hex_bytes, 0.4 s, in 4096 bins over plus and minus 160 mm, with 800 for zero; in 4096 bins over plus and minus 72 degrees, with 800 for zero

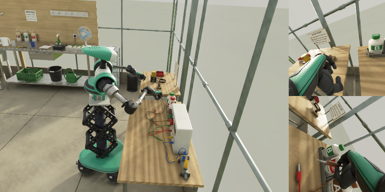R 202 959 1811, 46 89 -4, 60 -28 75, 0, tips 18 44 106, 19 52 108, 7 46 62, -10 44 56, -22 42 51. L 19 907 2143, 33 93 -19, -85 20 -50, 14, tips 18 -26 106, 17 -67 108, 7 -43 74, -10 -40 66, -22 -39 59. Base. Camera 1111, 2 45 89, 100 -5 0

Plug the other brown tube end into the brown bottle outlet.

80E7F981E800800800FF1800800800800800800800800800800800800800800800800800800800800800DAF800800800800800800800800800800800800800800800800800800
